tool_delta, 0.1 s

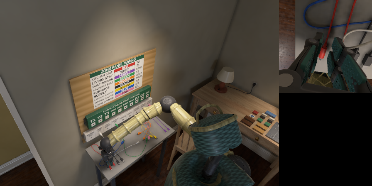R -164 1291 767, 1 100 -2, 82 0 57, 20. Camera 1332, 3 63 78, 100 -5 0

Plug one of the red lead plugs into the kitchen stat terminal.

R499500505
